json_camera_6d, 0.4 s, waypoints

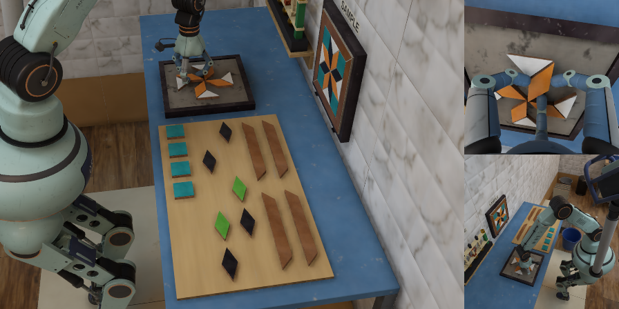R -129 -236 1666, -3 79 61, 23 -59 77, 35, tips 0 -27 132, 21 12 132, -21 12 132. Base. Camera 1003, 1 -73 -69
{"arm": {"position": [-0.129, -0.236, 1.666], "rotation": [-0.973, -0.162, 0.162, 0.227, -0.591, 0.774], "gripper": 0.035, "thumb": [0.000, -0.027, 0.132], "index": [0.021, 0.012, 0.132], "middle": [-0.021, 0.012, 0.132]}, "base": [0.000, 0.000, 0.000]}

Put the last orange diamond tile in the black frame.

{"arm": {"position": [-0.129, -0.236, 1.666], "rotation": [-0.973, -0.162, 0.162, 0.227, -0.591, 0.774], "gripper": 0.042, "thumb": [0.000, -0.032, 0.132], "index": [0.025, 0.014, 0.132], "middle": [-0.026, 0.015, 0.132]}, "base": [0.000, 0.000, 0.000]}
